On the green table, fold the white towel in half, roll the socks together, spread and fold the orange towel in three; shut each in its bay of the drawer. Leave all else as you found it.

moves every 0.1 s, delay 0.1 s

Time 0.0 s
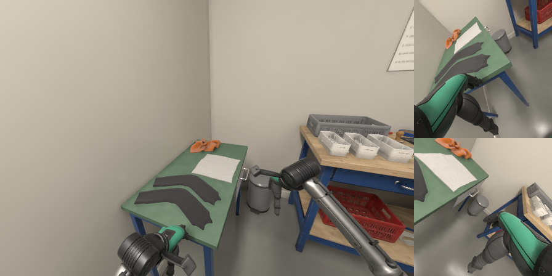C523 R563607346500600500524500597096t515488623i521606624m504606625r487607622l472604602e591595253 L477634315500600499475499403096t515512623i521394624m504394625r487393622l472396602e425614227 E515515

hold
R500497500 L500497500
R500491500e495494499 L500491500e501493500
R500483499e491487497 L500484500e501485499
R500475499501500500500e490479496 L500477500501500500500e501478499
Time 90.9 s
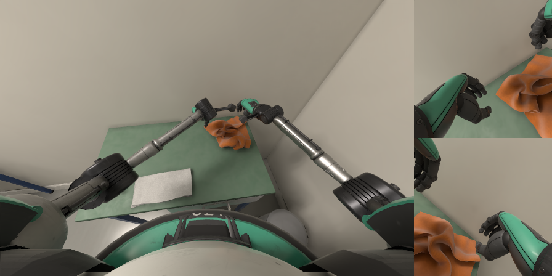C555 R549631381488593536471463588024t515528623i521567626m504568625r487568622l472571609e598587265 L503631366499600506520507402029t515476624i521431625m504431625r488430622l472428609e445588279 E500553

R498526519 L502509511500499500500
R498529514 L500509511
R499531512 L499510510
R499529510 L499510510
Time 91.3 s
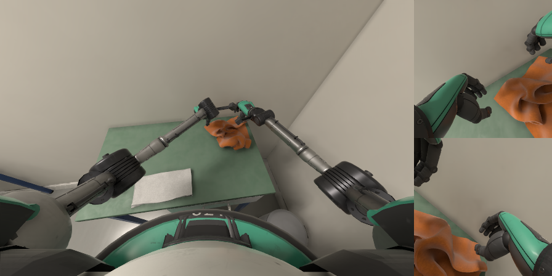C555 R548642390488592538472460587028t515525624i521568625m504568625r487568622l472571609e589587273 L504636371499600506521507403030t515476625i521431625m504431625r488430622l472428609e450586282 E500553

R500518506 L499506507
hold
hold
hold
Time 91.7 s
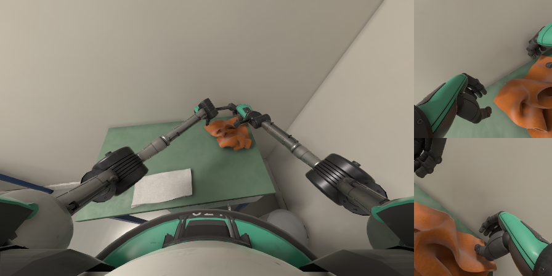C555 R548649392488591539473459587028t515525624i521568625m504568625r487568622l472571609e585585277 L504638373499600507522507403030t515476625i521431625m504431625r488430622l472428609e452585282 E500553

R500500500
hold
R500501501
R501504501
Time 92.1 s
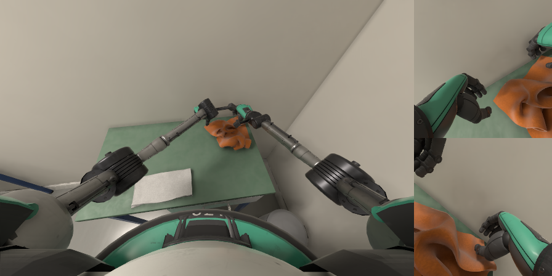C555 R548649392488591539473459587028t515525624i521568625m504568625r487568622l472571609e585585277 L504638373499600507522507403030t515476625i521431625m504431625r488430622l472428609e452586282 E500553

R501506500
R501507500
R501506499498500499500t500494500i500506500m500506500r500506500l500506500
R500506497493500497500t500488500i500511500m500511500r500512500l500511500
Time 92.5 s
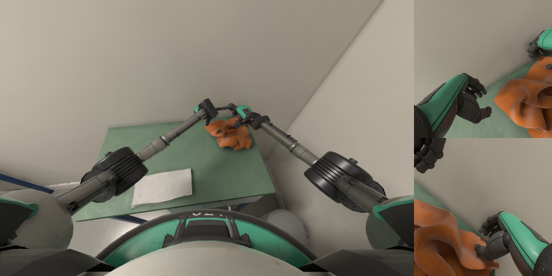C555 R548651392488591539473459587028t515525624i521569625m504568625r487569622l472571609e584585278 L504638373499600507522507403030t515476625i521431625m504431625r488430622l472428609e452586283 E500553

R499506495489500496500t500484500i500511500m500511500l500511500
R498506494487500496500t500482500
R499506493487500496500t500482500
R499506492487500496500t501483500
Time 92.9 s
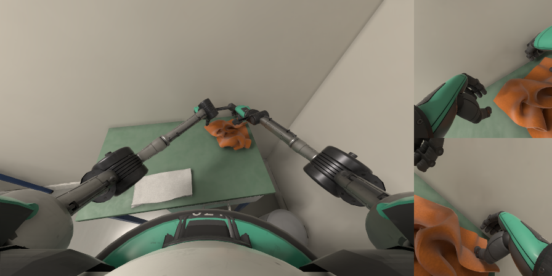C555 R548652391492596525471474592046t514519623i521580625m504580625r487580622l472583609e583582281 L504638373499600507522507403030t515476625i521431625m504431625r488430622l472428609e452586283 E500553

R499506492487500496500t501485500
R499506493487500496500t501488500 L500500500
R498505493487500496500
R498505493488500496500t501495501
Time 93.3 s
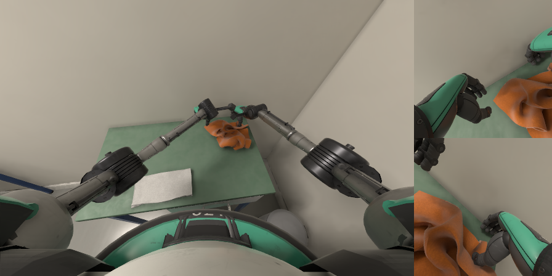C555 R547653387498600508470492595059t514506623i521580625m504580625r487580622l472583609e581579285 L504638373499600507522507403030t515476625i521431625m504431625r488430622l472428609e452586283 E500553

R498503494491500497500t501502501i500495500m500495500r500495500l501496500
R500501497t501506501
Ri500495500m500495500r500495500l500496500
Rt500506500i500495500m500495500r500495500l500496500
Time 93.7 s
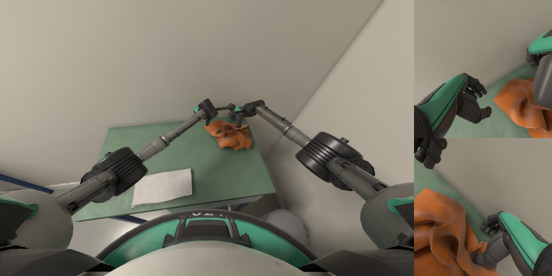C555 R547654385501600497470503595054t515507624i521577625m504576625r487576622l473579609e578577288 L504638373499600507522507403030t515476625i521431625m504431625r488430622l472428609e452586282 E500553

R500501500499500500500t500506500m500495500r500495500l500496500
R500501500t500506500i500496500m500495500r500495500l500496500
Rt500506500i500496500m500495500r500495500l500496500
Rt500506500i500496500m500495500r500495500l500496500
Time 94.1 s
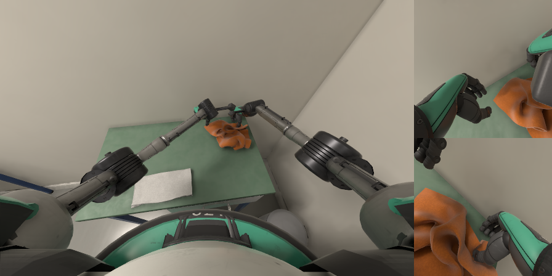C555 R547654385501600496470504595043t515513624i521572625m504570625r487570622l472575609e577576288 L504638373499600507522507403030t515476625i521431625m504431625r488430622l472428609e452586283 E500553

Rt500506500i500496500m500495500r500495500l500495500
Rt500506500i500496500m500495500r500495500l500495500
Rt500506500i500496500m500495500r500495500l500495500
Rt500506500i500496500m500495500r500495500l500495500
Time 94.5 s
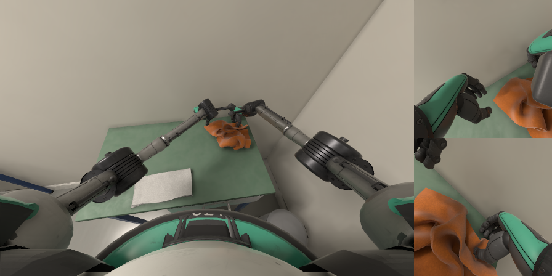C555 R547654385501600496470504595032t515518624i521568625m504564625r487564622l472569609e577577288 L504638373499600507522507403030t515476625i521431625m504431625r488430622l472428609e452586283 E500553

R500502500t500506500i500495500m500495500r500495500l500495500
R500503500t500507500i500495500m500495500r500495500l500494500
Rt501507500i500495500m500495500r500495500l500494500
Rt501507500i500495500m500495500r500495500l500494500
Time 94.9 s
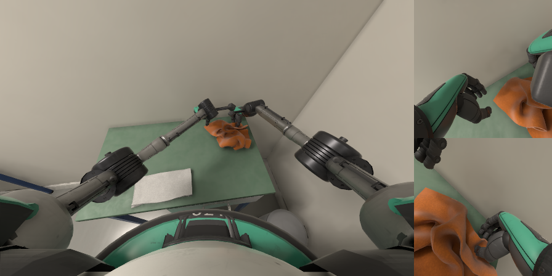C555 R547654385501600496470504595022t514523625i521562625m504558625r487558622l472562609e577576288 L504638373499600507522507403030t515476625i521431625m504431625r488430622l472428609e452586283 E500553

Rt501508500i500495500m500495500r500494500l500494500
Rt501509500i500495500m500495500r500494500l500494500
Rt501504499i500495500m500495500r500494500l500494500
Ri500495500m500495500r500495500l501494500
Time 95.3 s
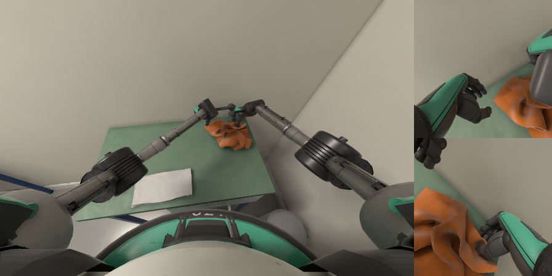C555 R547653385502600496470504595011t514528625i521556626m504552625r487551622l472554610e577576289 L504638373499600507522507403030t515476625i521431625m504431625r488430622l472428609e452586283 E500553

Ri500495500m500495500
Ri500494500
Ri500494499
Rt501507499i500497499m500498499
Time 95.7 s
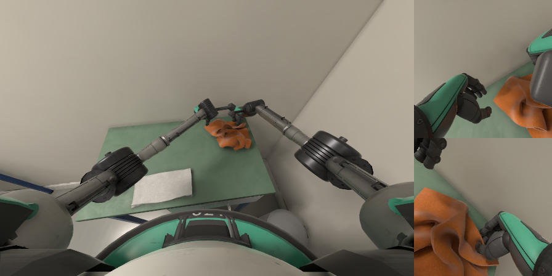C555 R547654385502600496470504595006t515528624i521551626m504548626r487547622l473550610e577576288 L504638373499600507522507403030t515476625i521431625m504431625r488430622l472428609e452586283 E500553

Rt501513498i499496498m500496498
Rt502518496i499495498m501495497
hold
Rt502516496i499493498
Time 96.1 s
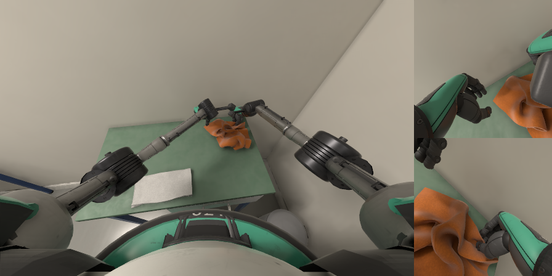C555 R547654385502600496470504595001t515532624i521548625m504547626r487547622l473549610e577576289 L504638373499600507522507403030t515476625i521431625m504431625r488430622l472428609e452586283 E500553

hold
Rt502516495
Ri500493497
R504498499502499501500
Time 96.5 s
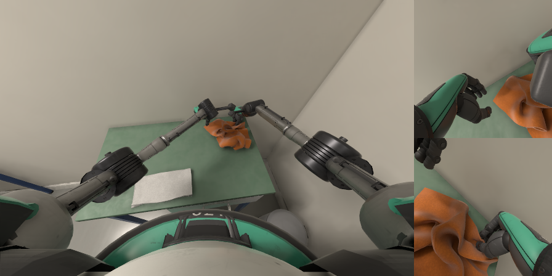C555 R547653385501600496470504595000t515532625i520547624m505547626r487547622l473549610e577576288 L504638373499600507522507403030t515476625i521431625m504431625r488430622l472428609e452586283 E500553

R510492497506496502500
R515488494508494503500
R516484493509494503500t501517495
R512486494507495503500
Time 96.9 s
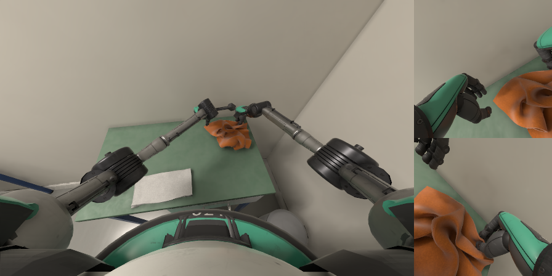C555 R551650384499600504464496593000t515532624i521546624m505547625r487547622l473549610e585578284 L504638373499600507522507403030t515476625i521431625m504431625r488430622l472428609e452586282 E500553

R506492497
hold
hold
hold
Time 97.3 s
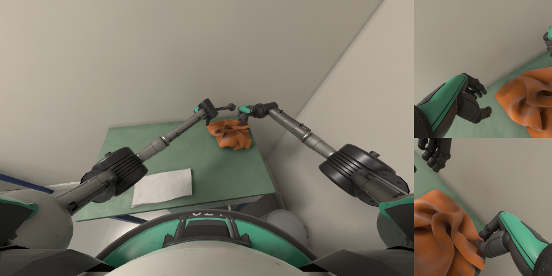C555 R553647383497600509462491592000t515532625i521547624m505547625r487547622l473549610e591579280 L504638373499600507522507403030t515476625i521431625m504431625r488430622l472428609e452586283 E500553

hold
L507507504506499501500t500498500i500502500m500502500r500502500l500502500
L513514508512499503500t500496500m500501500r500503500l500503500
L517519509514499503500t500492498i500504499m500502499
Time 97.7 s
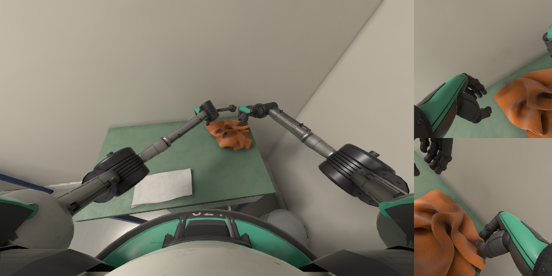C555 R553647383497600509462491592000t515532625i521547624m505547625r487547622l473549610e591579280 L505640374498599512522512403028t515475625i521432625m504432625r488431622l472429609e453586282 E500553

L516519509513499503500t500498500i500501500m500501500e520496501
L510522507509499502500t500495499i500503500m500502500e518492505
L504522506t500502500i500499500m500499500e515491506
L500514503t500502500m500501500e509494503
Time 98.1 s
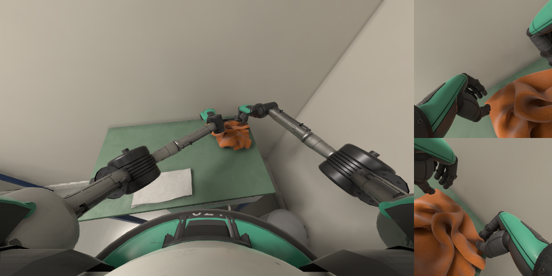C555 R553647383496600508462491592000t515532625i521547624m505547625r487547622l473549610e591579280 L510648378493596526523527406020t515470624i521435625m504433625r488433622l472431609e461584283 E500553

L500505501t500503501i500499500
hold
hold
hold
hold
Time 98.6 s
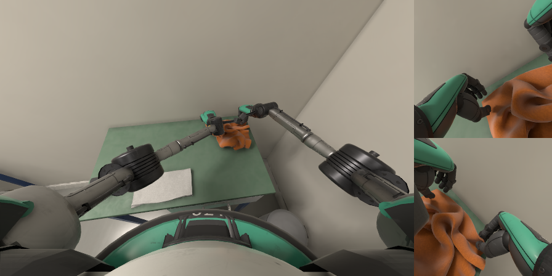C555 R553647383496600508462491592000t515532625i521547624m505547625r487547622l473549610e591579280 L510651379493596527523528407023t515472625i521434625m504434625r488433622l472431609e464583284 E500553

L500501500
L500503499
L501505499
L501506499
L500506500499501500500t500506500i500495500m500494500r500495500l500495500
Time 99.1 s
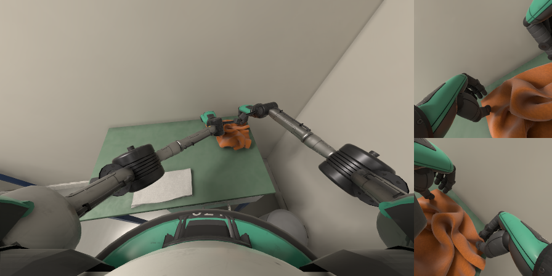C555 R553647383496600508462491592000t515532625i521547624m505547625r487547622l473549610e591579280 L510652379493596527523527407023t515472625i521434625m504434625r488433622l472431609e464582284 E500553

L499505499495501499500t500512500i500489500m500489500r500489500l500490500
L498505499492500498500t500515500i500489500m500489500r500489500l500490500
L497505498491499498500t500516500l500493500
L497505497491500498500t500516500
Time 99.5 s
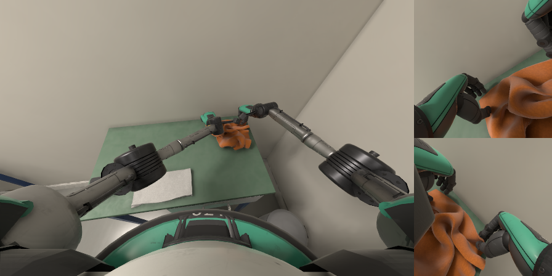C555 R553647383496600509462491592000t515532625i521547624m505547625r487547622l473549610e591579281 L510653379495598521522522405036t515476624i521425625m504425625r488424622l472422609e466582284 E500553

L498504497491500498500t500515500
L497504497491500498500t500513500
L498505497491500498500
L498504498491500498500
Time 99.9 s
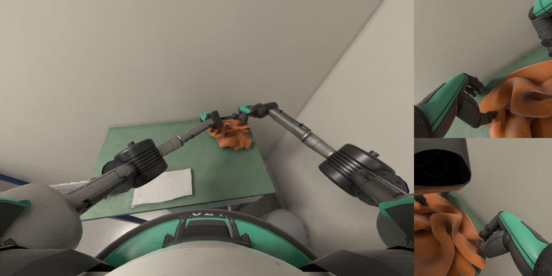C555 R553647383496600509462491592000t515532625i521547624m505547625r487547622l473549610e591579280 L510654377498600509523509403051t515488623i521422625m504422625r487421622l472419609e466580286 E500553

L498504498492500498500t500504501
L498503498494500499500t500497501i500505500m500505500r500505500l500505500
L499501498497500500500t500494501
L499501499t500494500i500505500m500505500r500505500
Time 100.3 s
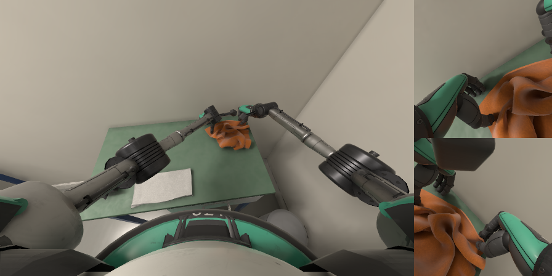C555 R553647383496600509462491592000t515532625i521547624m505547625r487547622l473549610e591579280 L509655376501600498523497403054t515492624i521423625m504423625r488422622l472420609e468577287 E500553

Lt500494500i500505500m500505500r500506500l500505500
Lt500494500i500505500m500505500r500506500l500505500
Lt500494500i500505500m500505500r500506500l500505500
Lt500494500i500505500m500505500r500506500l500505500
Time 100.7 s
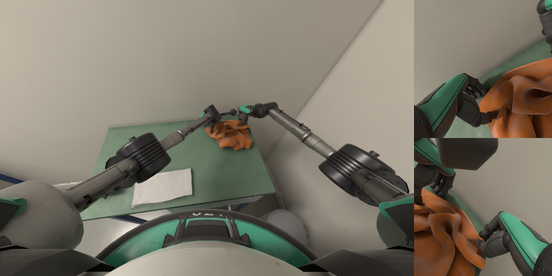C555 R553647383496600509462491592000t515532625i521547624m505547625r487547622l473549610e591579280 L509655376501600497523497403041t515486624i521430625m504430625r488430622l472427609e468577287 E500553

L499502500t500494500i500505500m500505500r500506500l500505500
L499503500t500494500i500505500m500505500r500506500l500505500
Lt500494500i500505500m500505500r500506500l500506500
Lt500493500i500505500m500505500r500506500l501506500
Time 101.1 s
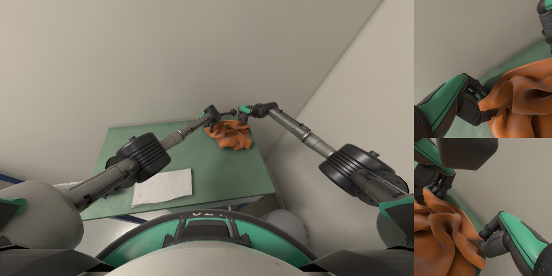C555 R553647383496600509462491592000t515532625i521547624m505547625r487547622l473549610e591579281 L509655376501600497523497403031t515482624i521436625m504436625r488437622l472433609e469577288 E500553

Lt501493500i500505500m500505500r500506500l501506500
Lt501493500i500505500m500505500r500506500l500506500
L499504500t501492500i500505500m500505500r500506499l500505500
Lt501492500i500506500m500505500r500506499l500505500
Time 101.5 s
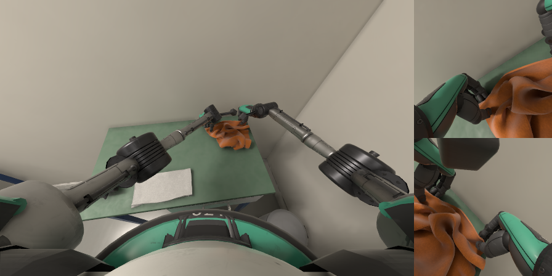C555 R553647383496600509462491592000t515532625i521547624m505547625r487547622l473549610e591579281 L509655376501600497523496403021t514478625i521442626m504442625r487444622l473441609e469576288 E500553

Lt501491500i500506500m500505500r500506500l500506500
L498503500t501491500i500506500m500505500r500505500l500506500
Lt501496499i500506499m500505500l500506500
L498504500t501498499i500506498m500505500
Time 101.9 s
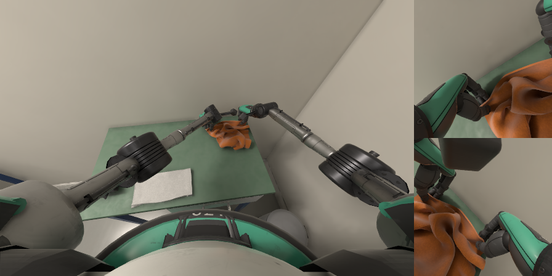C555 R553647383496600509462491592000t515532625i521547624m505547625r487547622l473549610e591579281 L510655376501600497523497403008t514471625i521448626m504448626r487452622l472448610e469576288 E500553

Lt501490498m500501499
Lt502484497i499506498m500501498
Lt502479495i499508497m500502498
hold
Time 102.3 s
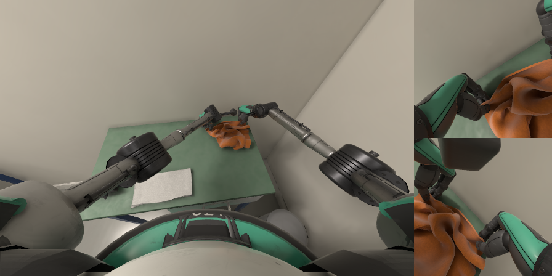C555 R553647383496600509462491592000t515532625i521547624m505547625r487547622l473549610e591579281 L510655376501600497523497403003t514468625i521450625m504450625r487453621l472451610e469576288 E500553

Lm500505498
Lt502482494i499510496
hold
Lt502481494i498510496
L498502499m501505498
R500492500 L498490499
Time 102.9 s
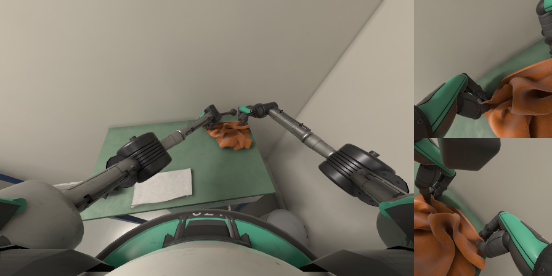C555 R553647383496600509462491592000t515533625i521547624m505547625r487547622l473549610e591579281 L510655376501600497523497403001t514467625i522451625m504450626r487453621l472451610e469576288 E500553

R500482499 L498474498e475502505
R500475498 L500462497e470497509
R501474497 L500461496e475495508
R500482497 L500473496
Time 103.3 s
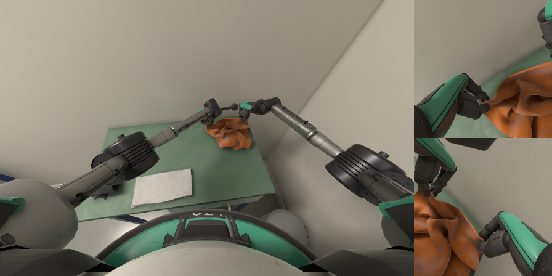C555 R553640382496600509462491592000t515533625i521547624m505547625r487547622l473549610e594577279 L509644375501600497523497403001t514467625i521451625m505450626r487453621l472451610e461577289 E500553

L500487499
R500499500
hold
hold
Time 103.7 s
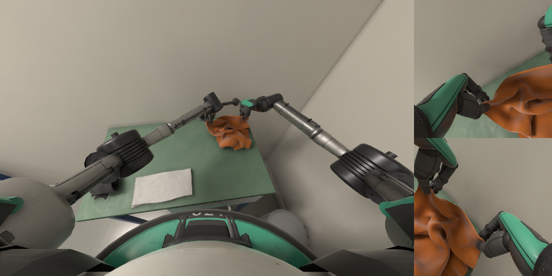C555 R553637382496600508462491592000t515533625i521547624m505547625r487547622l473549610e596577279 L509639375501600497523497403001t514467625i521451625m505450626r487453621l472451610e457576290 E500553

hold
R498478502503500501500 L497478501503502500500
R496457504505500502500 L494456503507504500500
R495446505506499503500 L492445504510505501500
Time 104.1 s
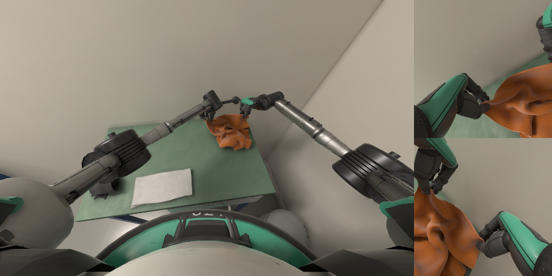C555 R553631382496599511462488592000t515533625i521547624m505547625r487547622l473549610e597576278 L508633376501600500521500402001t514467625i521451625m505450626r487453621l472451610e455576290 E500553

R493447504506499503500 L491446504509506501500e474492505
R493445505507499503500 L491445505509506501500e476488506
R494446506506499503500 L491444505509506501500e478487506
R494446506506499503500 L492446505509505501500e481487505
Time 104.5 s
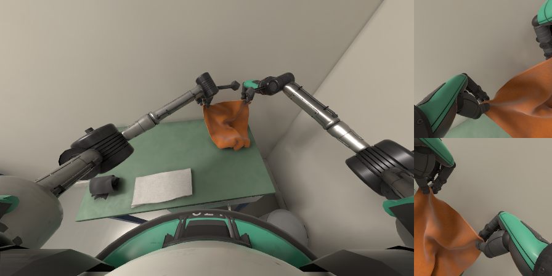C555 R550609385491598520461478590000t515533625i521547625m505547625r487547622l473549610e602572278 L505611378500599514513514402001t514467625i521451625m505450626r487453621l472451610e444574292 E500553

R494448505506499503500 L491447505509505501500
R494448506506499503500 L491447506509505501500
R493448506506499503500 L491448506509506501500
R493447506506499503500e501484509 L491447506509506501500
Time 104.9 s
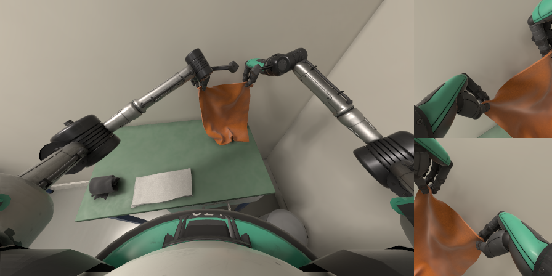C555 R547587388487595528461469587000t515533625i521547625m505547625r487547622l473549610e603567281 L502588381500596527506527404001t514466625i521451625m505450626r487453621l472451610e437569294 E500553

R493446506506499503500 L490447505509505501500
R493447506506499503500 L490447506509505501500e487482505
R493450505506499503500 L491451505508505501500e488482505
R496468503 L494468503505503500500
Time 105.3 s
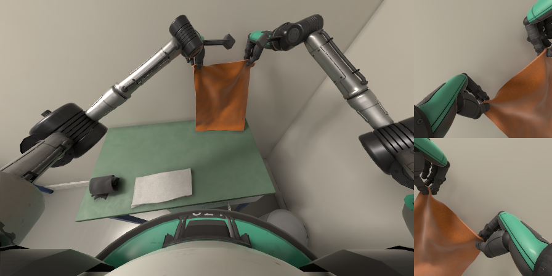C555 R544565391483592536461460583000t515533625i521547625m505547625r487547622l473549610e603561285 L498566384501592539498539408001t514466625i521450625m505450626r487453621l472451610e432562296 E500553

R499487501 L498487501
hold
hold
hold
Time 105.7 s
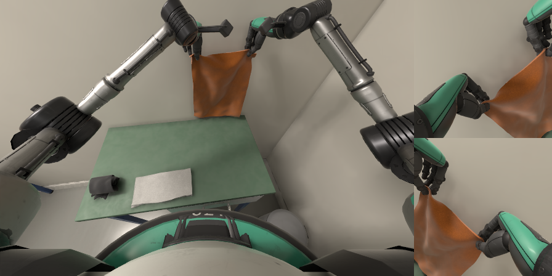C555 R544559391482591538462458582000t515533625i521547625m505547625r487547622l473549610e602558286 L497560385502591541496542409001t514466625i521450625m505450626r487453621l472451610e430559297 E500553

hold
hold
hold
hold
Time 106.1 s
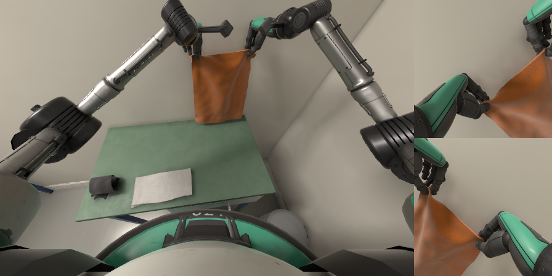C555 R544559391482591538462458582000t515533625i521547625m505547625r487547622l473549610e602558286 L497561385502591541496542409001t514466625i521450625m505450626r487453621l472451610e430559297 E500553

hold
hold
hold
hold
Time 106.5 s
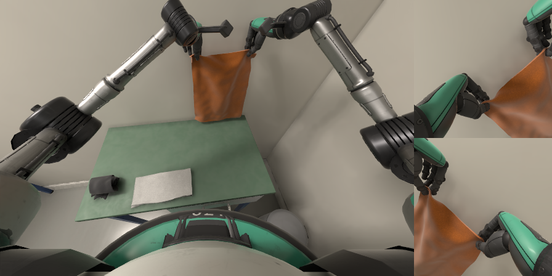C555 R544560391482591538462458582000t515533625i521547625m505547625r487547622l473549610e602558286 L497561385502591541496541409001t514466625i521450625m505450626r487453621l472451610e430559297 E500553

hold
hold
hold
hold
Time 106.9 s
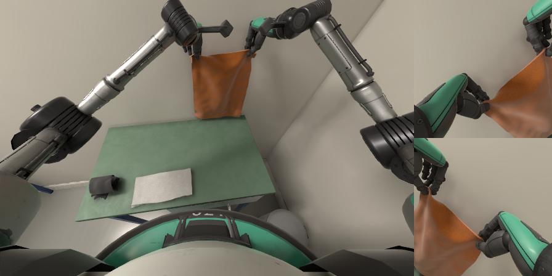C555 R544560391482591538462458582000t515533625i521547625m505547625r487547622l473549610e602558286 L497561385502591541496541409001t514466625i521450625m505450626r487453621l472451610e430559297 E500553

hold
hold
hold
hold
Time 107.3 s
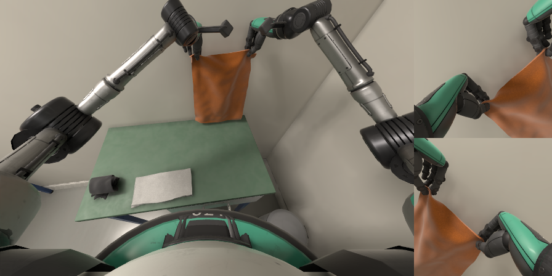C555 R544560391482591538462458582000t515533625i521547625m505547625r487547622l473549610e602558286 L497561385502591541496541409001t514466625i521450625m505450626r487453621l472451610e430559297 E500553

hold
hold
hold
hold
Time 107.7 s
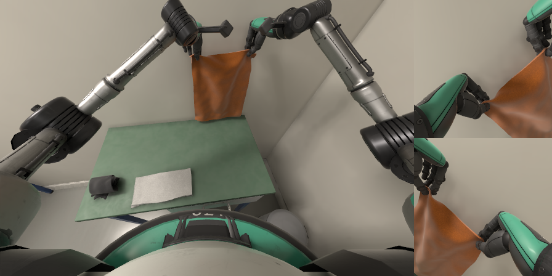C555 R544560391482591538462458582000t515533625i521547625m505547625r487547622l473549610e602558286 L497561385502591541496541409001t514466625i521450625m505450626r487453621l472451610e430559297 E500553

hold
hold
hold
hold
